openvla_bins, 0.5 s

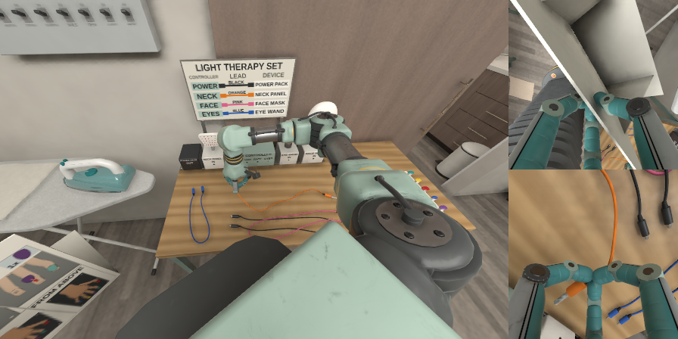R -68 73 692, 0 72 70, -87 35 -35, 1, tips 0 -9 133, 7 4 130, -7 6 133. L -532 255 194, -3 65 76, -82 -46 35, 0, tips 0 9 145, 5 -4 145, -5 -5 145. Base. Head -35 48. Camera 1483, 0 -67 -75

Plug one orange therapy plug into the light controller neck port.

127 110 174 127 128 127 0 128 128 128 128 128 128 128 128 128 128 128 128 128 128 128 53 128 128 128 128 128 128 128 128 128 128 128 128 128 128
